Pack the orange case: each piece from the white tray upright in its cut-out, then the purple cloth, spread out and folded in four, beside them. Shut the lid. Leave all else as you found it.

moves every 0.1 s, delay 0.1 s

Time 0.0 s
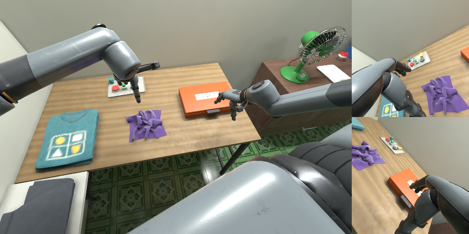C554 R558645366501600500453500588096t517487622i529606624m506607625r482607621e610536295 L457609362500600500547500412096t517513622i529394624m506393625r482393621e407549277

hold
L501500499500500499500
L505502498500500496500
L512505496500500492500
L520508494499500486500
L529508491499499479500e494513495
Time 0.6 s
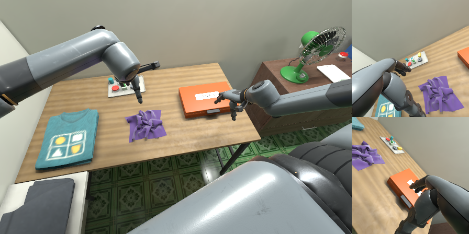C554 R558645366501600500453500588096t517487622i529606624m506607625r482607621e610536295 L459609362504600500547498412096t517513622i529394623m506393625r482393621e406551276

L536507488499498473500e493517493
L541502486498496467500e491521490
L544494485497494461500e489524487
L545484485496491456500e489529484
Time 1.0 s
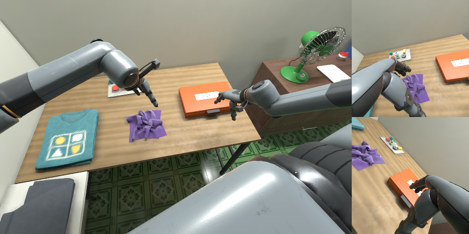C554 R558645366500600500453500588096t517487622i529606624m506607625r482607621e610536295 L477612357543590498545477414096t517513622i529394623m506393625r482393621e403558273

L542473487495487451500e489532481
L532461491493484447500e489534477
L518451495491481443500e490537473
L499444501489478440500e491538469
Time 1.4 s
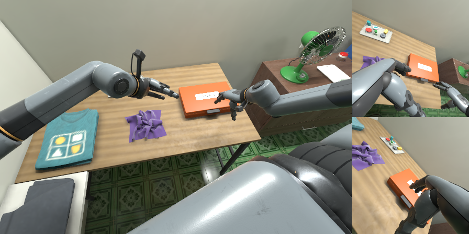C554 R558645366500600500453500588096t517487622i529606623m506607625r482607621e610536295 L496599352591541505531443424096t517513622i529394623m506393625r482393621e399570265

L477441507487475437500e493538465
L452445512484472434500e495538460
L427457514482469433500e497537456
L405475512481467433500e500537453
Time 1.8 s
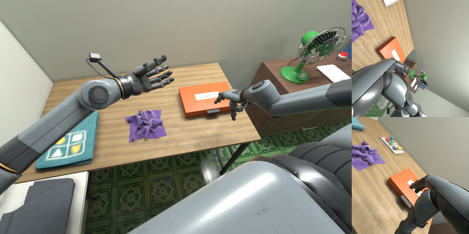C554 R558645366500600500453501588096t517487622i529606623m506607625r482607621e610536295 L488572355583460540488419443096t517513622i529394623m506393625r482393621e395585251

L390495506480465433500
L383516496480465432500
L387532484481466431500
L403543475481468432500
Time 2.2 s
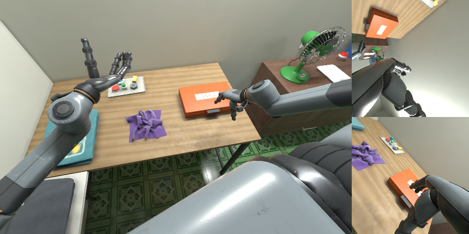C554 R558645366500600500453500588096t517487622i529606623m506607625r482607621e610536295 L448565360507435576445434449096t517513622i529394623m506393625r482393621e395598231

L427548469483472435500
L448552464484475437500
L466554461485477441500
L481555458484478445500
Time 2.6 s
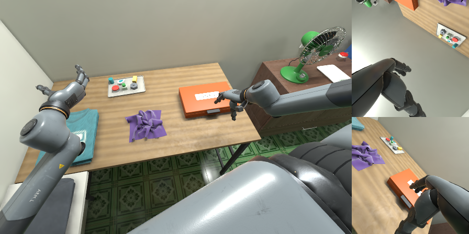C554 R558645366500600500453500588096t517487622i529606623m506607625r482607621e610536295 L407586350433493574428484432096t517513622i529394623m506393625r482393621e400606215

L494552456484480450500e514509476
L504547455484482455500
L512540456483484460500
L518533458484486464500e511505481
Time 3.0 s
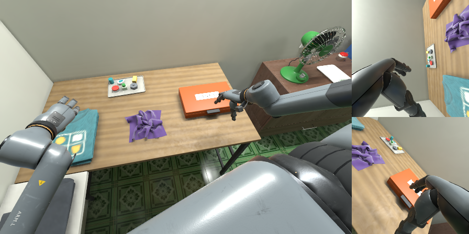C554 R558645366501600500453500588096t517487622i529606623m506607625r482607621e610536295 L401613329441569542455516412096t517513622i529394623m506393625r482393621e406610204

L521526460485488468500e509502482
L521521463485490473500e508502484
L520515468487493477500e508501488
L519510474489494481500e507501490
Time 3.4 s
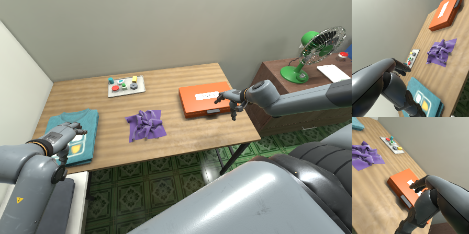C554 R558645366500600500453500588096t517487622i529606624m506607625r482607621e610536295 L409626313473594519476512404096t517513622i529394623m506393625r482393621e410612196

L515506480491495486500
L511504485493497491500
L507502491496499494500
L503501496
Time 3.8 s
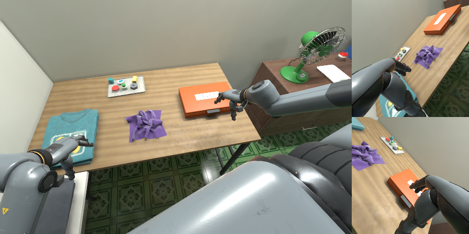C554 R558645366501600500453500588096t517487622i529606623m506607625r482607621e610536295 L418630301498600502486501401096t517513622i529394623m506393625r482393621e413612192

hold
hold
hold
B505500500
B518500500
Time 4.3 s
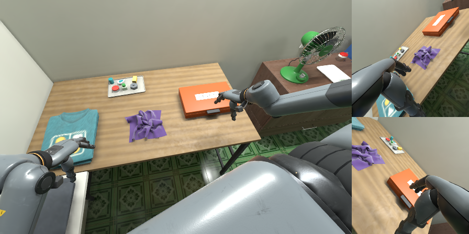C554 R558645366501600500453500588096t517487622i529606623m506607625r482607621e610536295 L418631300500600500486500401096t517513622i529394623m506393625r482393621e414612192

B533500500
B546500501
B553500501
B556500501
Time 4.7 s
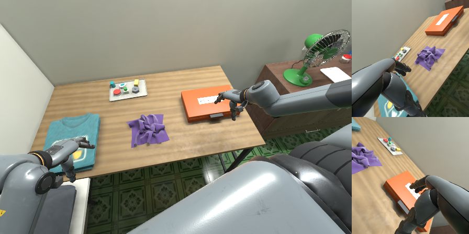C554 R558645366500600500453500588096t517487622i529606623m506607625r482607621e609536297 L418630301500600501486501401096t517513622i529394623m506393625r482393621e413612193

B552500501
B543500501
B530500500
B514500500
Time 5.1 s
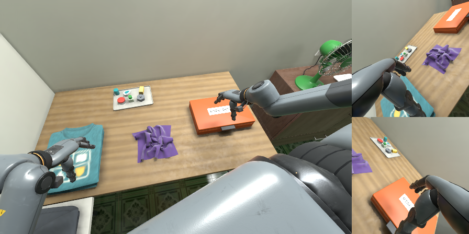C554 R558646365501600499453501588096t517487622i529606623m506607625r482607621e611536293 L419631299500600500486500401096t517513622i529394623m506393625r482393621e414612190

R502498496
L502498495
hold
hold
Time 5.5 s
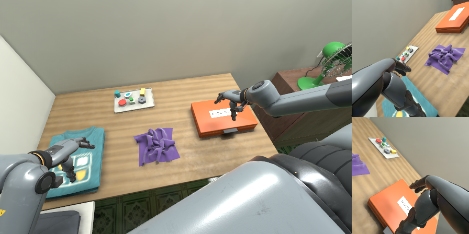C554 R558645366501600500453501588096t517487622i529606623m506607625r482607621e610536295 L418631300500600500486500401096t517513622i529394623m506393625r482393621e413612192

hold
hold
hold
hold
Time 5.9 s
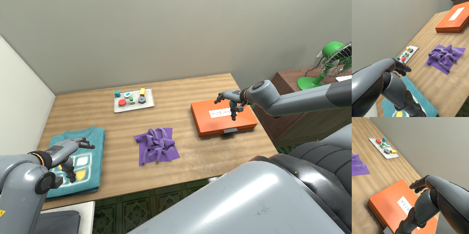C554 R558645366501600500453501588096t517487622i529606623m506607625r482607621e610536294 L418631300500600500486500401096t517513622i529394623m506393625r482393621e414612191

hold
hold
Rm500496500
Rm500476498r501485501
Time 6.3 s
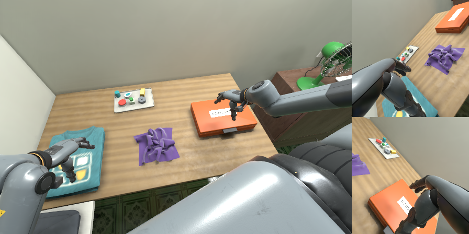C554 R558645366500600500453500588096t517487622i529606623m506607625r482607621e610536295 L418631300500600500486500401096t517513622i529394623m506393625r482393621e413612192

Rm500450481r504457493
Ri500499500m500446457r505439466
Rm500467458r503453449
Rm500488475
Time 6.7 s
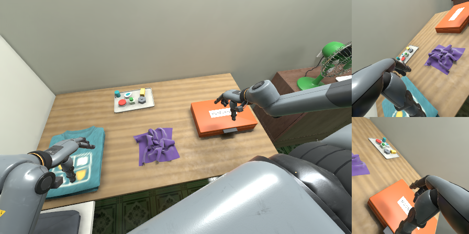C554 R558645366501600500453500588076t517487622i529605624m506555603r486560611e610536295 L418631300500600500486500401096t517513622i529394623m506393625r482393621e414612192

hold
Rm500499495r500499494
Rt500501500i499496501r500501495 Lt500499500i500501500m500502500r500502500
R505505497505502502500t500507502i499488502 Lt500493502i499507501m500507500r501507500
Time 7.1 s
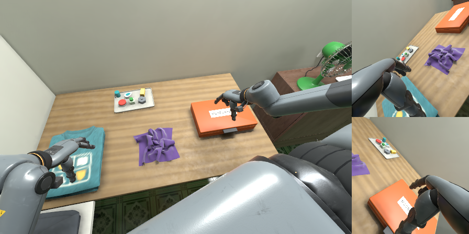C554 R558645366501600500453500588071t517487622i529605624m506544578r487539570e610536295 L418631300500600500486500401096t517513622i529394623m506393625r482393621e414612191

R511513493512505505500t500512502i498484501 Lt500489501i499512501m500512500r501512500
R513517490515506507500t500514501i499487500 Lt500485501i499514501m500512500r501512500
R514517490516506508500i499489499 Lt500488500i499512500m500512500r501512500
R512517491515506507500i500495500 Lt500488500i499511500m500512500r501512500
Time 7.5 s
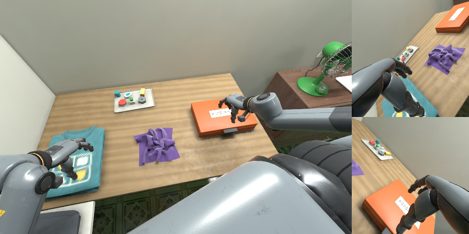C554 R562649364495599514459485590052t517498625i527589625m506544575r487540566e618553279 L418631300500600500486500401079t517501624i528407625m506405625r483405621e414612191

R510516493513506506500t500505499i500494500 Lt500487500i499511500m500512500r501512500
R508514494513506506500t500509500 Lt500487500i499512500m500512500r501512500
R508515494513505505500i499491499m500500499 Lt500489500i499512500m500512500r501512500
R508515493513505505500t500499500i500499500m500499500 Lt500491500i499512500m500512500r501512500
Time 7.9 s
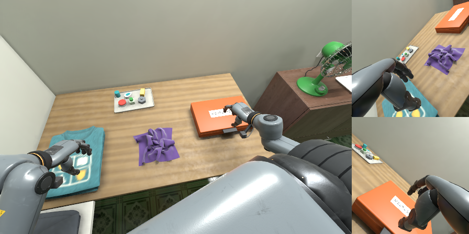C554 R567655363488593536469462587039t517507624i527581625m506544575r487540566e610586250 L418631300500600500486500401048t517485624i526421625m506420625r484420621e413612192

R509515493514506505500t500501500m500499500 Lt500491500i499512500m500512500r501512500
R510516493516507505500t500502500m500500501 Lt500491500i499506500m500507500r500505500
R509518493517507505500m500501500 Lt500495500i500505500m500505500r500505500
R507520494517507505500t500509499i499490499m500501499 Lt500496500m500504500r500503500
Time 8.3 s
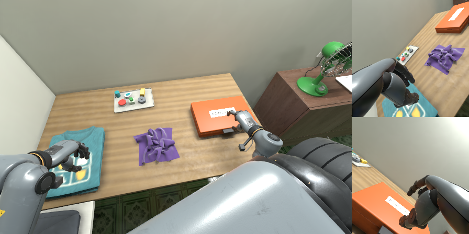C554 R572660361487582556479443579034t517510624i527580625m506543575r487540566e578610233 L418631300500600500486500401023t517474624i525435625m506434625r486434621e413612192

R505524496512505504500t500501500i500501500m500500499e461514509 Lt500499500m500501500
R504529497505503502500m500499500e490506510 Lt500491498i500505498m500503499
R504522499m500500501e502502507 Lt500498500i500500499m500501500
R502509500i500501500e502501503 Li500499500
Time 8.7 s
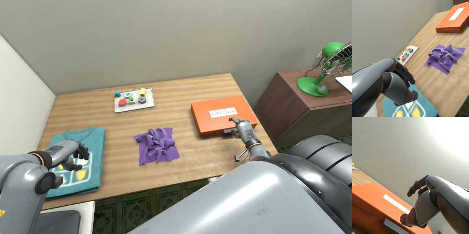C554 R576670359487570570487429569031t517514624i526579625m506544574r487540566e560618236 L418631300500600500486500401015t517469623i525439625m506437625r486437621e414612191

Re501500500
hold
hold
hold
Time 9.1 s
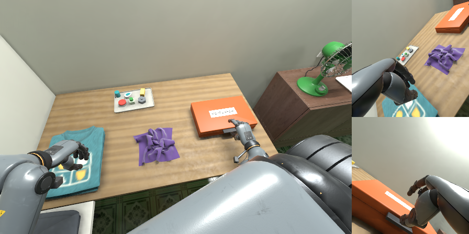C554 R576673359487571570488429569033t517513624i527580625m506544575r487540566e560618237 L418631300500600500486500401014t517469624i525438625m506438625r486437621e414612192

R503515502
R506528505
R505528510
R503522514
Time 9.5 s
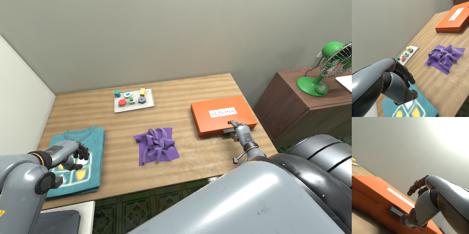C554 R577679360487571570488429569033t517513624i527580625m506544575r487540566e560620242 L418631300500600500486500401014t517469624i525438625m506438625r486437621e413612192

R499512517
R498501518
R498492513
R499485506499500499500
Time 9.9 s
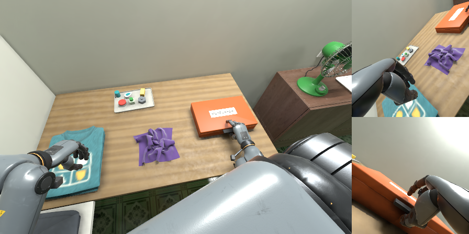C554 R577684367487570570488429569033t517513624i527580625m506544575r487540566e560622250 L418631300500600500486500401014t517469624i525438625m506438625r486437621e414612191

R499478504498500499500
R499472505497500499500
R500463510495500499500t499505499
R500454515494500499500
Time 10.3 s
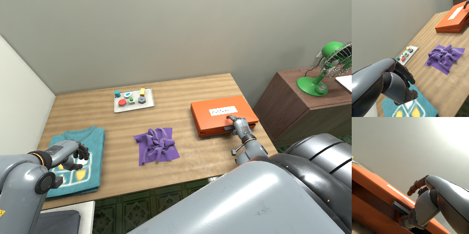C554 R577676369488573568487431572036t517509624i527580625m506544575r487540566e563620247 L418631300500600500486500401014t517469624i525438625m506438625r486437621e414612192

R499449520493500498500
R498449524493500498500t499503500
R497452529493500499500
R496454534493500499500
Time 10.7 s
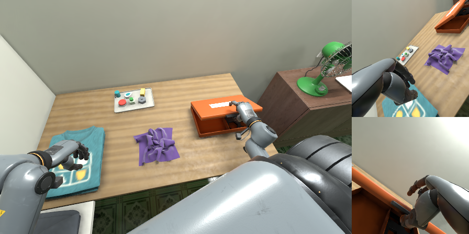C554 R576656377490579560486439578033t516513623i527580625m506544575r487540566e582613245 L418631300500600500486500401014t517469624i525438625m506438625r486437621e414612192

R495458539492500498500
R494462544491500498500
R492467548490499498500t500502501
R491471549490499498500t501501501
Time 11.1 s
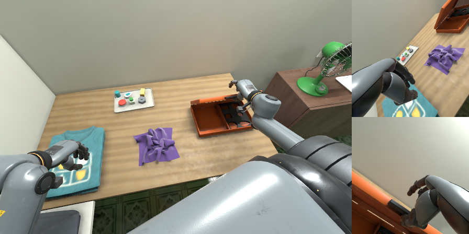C554 R572638393491586550485450585032t516514623i527580625m506544575r487540566e607591266 L418631300500600500486500401014t517469624i525438625m506438625r486437621e413612192

R490476551490500498500
R490481552490500497500
R492485550492500497500e479466556
R494488549493500498500t500500499e474486545
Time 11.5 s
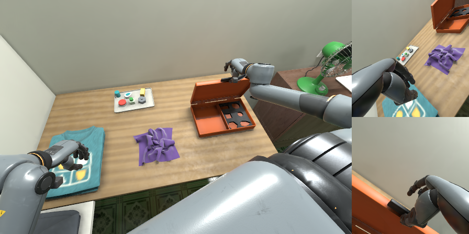C554 R568630414493593535483464592032t517514624i527580625m506544575r487540566e609566297 L418631300500600500486500401014t517469624i525438625m506438625r486437621e413612192

R492495543493500498500e471501539
R491498538494500498500t500499499
R490501534494500498500t500499500
R491499532495500498500
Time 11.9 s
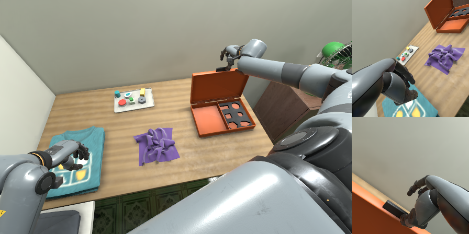C554 R567628432496597524484476596032t517514623i527580625m506544575r487540566e597563315 L418631300500600500486500401014t517469624i525438625m506438625r486437621e414612191

R492486518497499499500
R496470499
R502469482
R506482471
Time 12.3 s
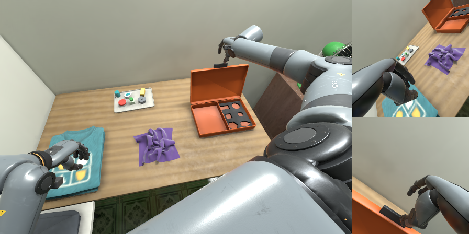C554 R565624439496598518483481597032t517513623i527580625m506544575r487540566e591561320 L418631300500600500486500401014t517469624i525438625m506438625r486437621e414612191

R504495476
R500500490
hold
hold
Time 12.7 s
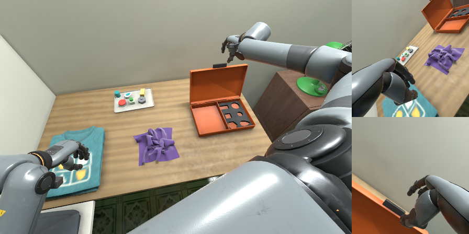C554 R566617431497598519483480597032t517513623i527580625m506544575r487540566e598554316 L418631300500600500486500401014t517469624i525438625m506438625r486437621e413612192

hold
hold
hold
R500499498
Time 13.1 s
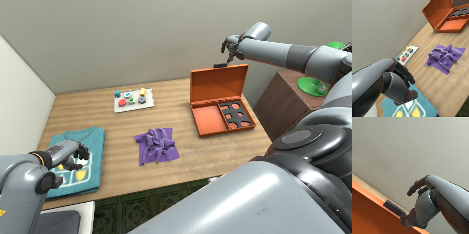C554 R566617431497598519483481597032t517513623i527580625m506544575r487540566e598554315 L418631300500600500486500401014t517469624i525438625m506438625r486437621e414612191

hold
R500500500
hold
hold
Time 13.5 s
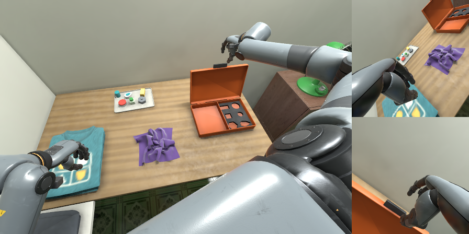C554 R566617431497598519483481597032t517513623i527580625m506544575r487540566e598554315 L418631300500600500486500401014t517469624i525438625m506438625r486437621e414612191

R488499494499500500500t500498500i500502500
R474500488498500500500
R462500483497499500500
R455500480496499499500
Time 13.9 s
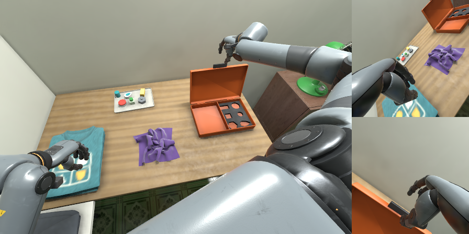C554 R560617428497598518483482597034t517512623i527581625m506544575r487540566e598554315 L418631300500600500486500401014t517469624i525438625m506438625r486437621e413612191

R451500479496500499500
R451502479496500500500e493505507
R451504479496499500500
R451506479497499500500
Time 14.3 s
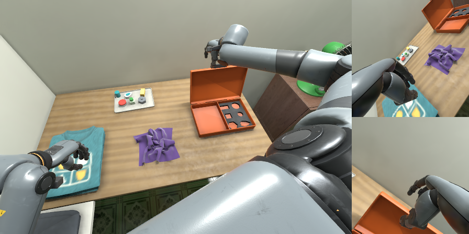C554 R541617419498599512482488598035t517511623i527582625m506544575r487540566e597556316 L418631300500600500486500401014t517469624i525438625m506438625r486437621e414612192

R451509480496499499500
R451511481496500499500
R451512481497500499500
R452515481496499499500
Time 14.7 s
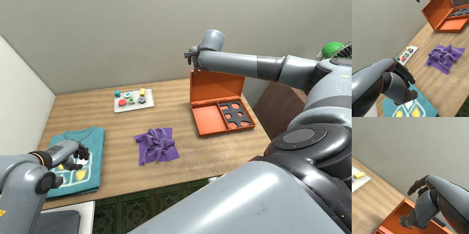C554 R520621410499600507482493598035t517511623i527582625m506544575r487540566e590563321 L418631300500600500486500401014t517469624i525438625m506438625r486437621e413612192

R452514481496499500500e475518512
R454514482497499500500e473516512
R461512485498500499500e475513510
R470509488498500499500
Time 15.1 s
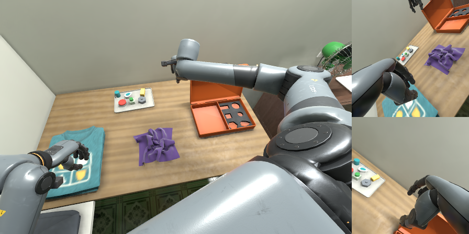C554 R500627402500600502481498598035t517511623i527582625m506544575r487540566e580571326 L418631300500600500486500401014t517469624i525438625m506438625r486437621e414612191

R484505493
R495501497
hold
hold
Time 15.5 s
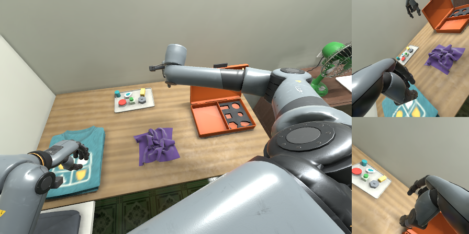C554 R491629399501600501481500598035t517511623i527582625m506544575r487540566e574574328 L418631300500600500486500401014t517469624i525438625m506438625r486437621e414612191

hold
hold
R499501501
hold
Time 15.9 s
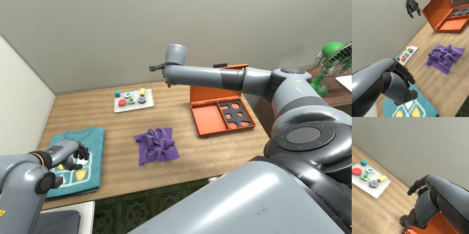C554 R491629399500600501481500598035t517511623i527582625m506544575r487540566e574574328 L418631300500600500486500401014t517469624i525438625m506438625r486437621e414612192

R500501501
hold
hold
hold
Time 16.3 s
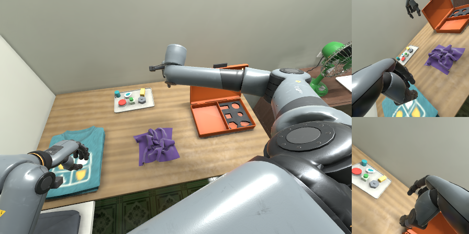C554 R491630399500600500481500598035t517511623i527582625m506544575r487540566e573574328 L418631300500600500486500401014t517469624i525438625m506438625r486437621e414612192

B500500503
B500500515
B500500532
R498499499 L499500499 B500500550
R496499499 B500500561
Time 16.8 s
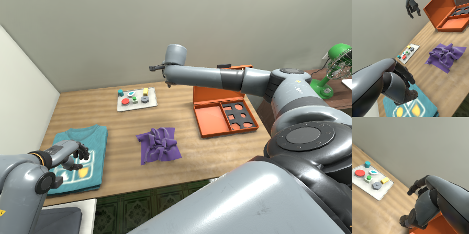C554 R491630399500600500481500598035t517511623i527582625m506544575r487540566e573574328 L418631300500600500486500401014t517469624i525438625m506438625r486437621e413612191

L497500498 B500500567
R498500499500500500500 B500500567
B500500563
R502500500 B500500554
